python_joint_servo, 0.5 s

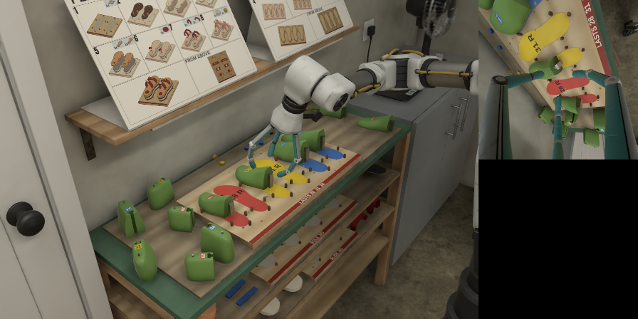R joints 79 21 -80 118 57 -100 -31, 574 49 128, 37 2 -93, -50 85 -18, 69, tips 0 -41 199, 36 20 200, -35 20 200. Torso joints 318. Base. Camera -86 848 785, 59 -61 -53, -74 -67 -5
arm.servo_j([1.372, 0.364, -1.397, 2.057, 0.995, -1.748, -0.547])
arm.gripper.move(0.069)
arm.move_thumb(0.000, -0.041, 0.199)
arm.move_index(0.036, 0.020, 0.200)
arm.move_middle(-0.035, 0.020, 0.200)
torso.move(0.318)
base.move(0.000, 0.000, 0.000)

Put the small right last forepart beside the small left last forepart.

arm.servo_j([1.302, 0.735, -1.342, 2.302, 1.011, -1.696, -0.654])
arm.move_thumb(0.000, -0.041, 0.200)
arm.move_index(0.035, 0.020, 0.200)
